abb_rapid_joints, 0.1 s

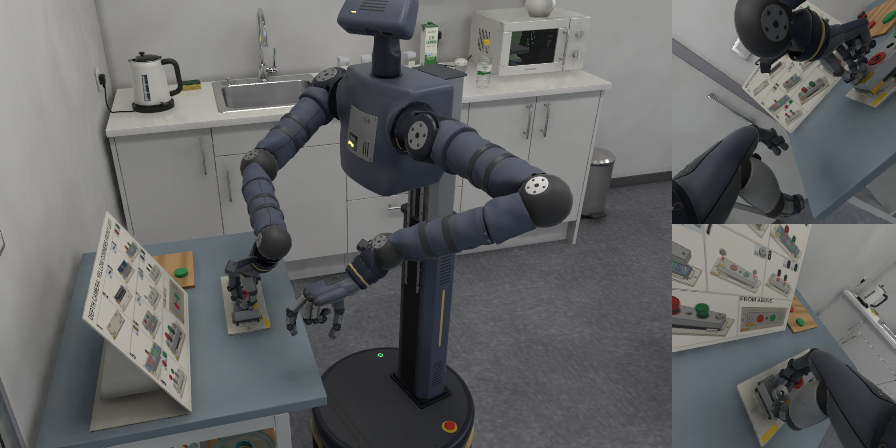R joints 66 -17 -90 57 47 -115 146, 495 88 64, 1 1 -100, 27 -96 0, 18, tips 14 29 124, 24 64 125, 5 62 125, -10 43 56, -22 42 51. L joints 21 91 -56 133 1 -34 69, 439 329 122, 34 10 -94, -89 36 -29, 66, tips 15 -6 125, 24 -87 125, 7 -87 125, -10 -40 66, -21 -39 59. Torso joints 745. Base. Camera 873 1213 897, -43 -77 -48, -87 50 -2
T_ROB_R: MoveAbsJ [66.4,-17.0,-90.0,57.1,47.0,-114.8,146.3], vmax, fine, tool0;
T_ROB_R: g_MoveTo 18.5;
T_ROB_R: Set_thumb [14.2,29.4,124.4];
T_ROB_R: Set_index [23.8,63.6,125.4];
T_ROB_R: Set_middle [5.2,62.2,124.8];
T_ROB_R: Set_ring [-10.5,42.9,55.9];
T_ROB_R: Set_little [-22.1,42.0,50.9];
T_ROB_L: MoveAbsJ [21.1,90.6,-55.8,132.7,1.2,-34.3,69.2], vmax, fine, tool0;
T_ROB_L: g_MoveTo 65.7;
T_ROB_L: Set_thumb [15.3,-6.1,124.5];
T_ROB_L: Set_index [24.1,-86.8,125.4];
T_ROB_L: Set_middle [6.9,-86.8,125.4];
T_ROB_L: Set_ring [-9.8,-40.1,65.6];
T_ROB_L: Set_little [-21.2,-38.7,59.4];
Set_torso [744.7];
Set_base [0.0,0.0,0.0];

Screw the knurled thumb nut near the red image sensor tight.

T_ROB_R: MoveAbsJ [67.3,-13.8,-92.9,64.7,45.2,-112.1,139.2], vmax, fine, tool0;
T_ROB_R: g_MoveTo 25.3;
T_ROB_R: Set_thumb [14.2,25.4,124.4];
T_ROB_R: Set_index [23.8,67.6,125.4];
T_ROB_R: Set_middle [6.2,67.2,124.8];
T_ROB_R: Set_ring [-10.5,41.9,55.9];
T_ROB_R: Set_little [-21.7,42.0,50.9];
T_ROB_L: MoveAbsJ [21.1,90.6,-55.8,132.8,1.2,-34.4,69.2], vmax, fine, tool0;
T_ROB_L: g_MoveTo 65.8;
T_ROB_L: Set_thumb [15.4,-6.4,124.5];
T_ROB_L: Set_index [24.0,-86.2,125.3];
T_ROB_L: Set_middle [6.8,-87.0,125.4];
T_ROB_L: Set_ring [-9.8,-40.2,65.8];
T_ROB_L: Set_little [-20.9,-38.7,59.5];
